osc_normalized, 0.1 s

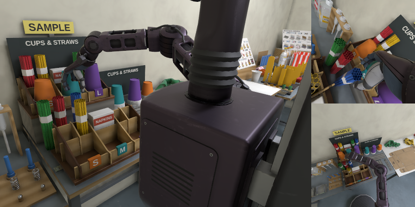R 629 -90 194, 0 -1 -100, 91 42 0, 53, tips 13 7 105, 20 72 106, 6 72 105, -8 34 55, -18 33 50. Base. Camera -65 258 452, 59 -71 -39, -75 -66 5

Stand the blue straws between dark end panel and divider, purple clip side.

[0.000, -0.001, -0.057, 0.000, 0.000, 0.000, -0.09, 0.000, 0.000, 0.000, 0.000, 0.000, 0.000, 0.000, 0.000, 0.000, 0.000, 0.000, 0.000, 0.000, 0.000, 0.000, 0.000, 0.000, 0.000]
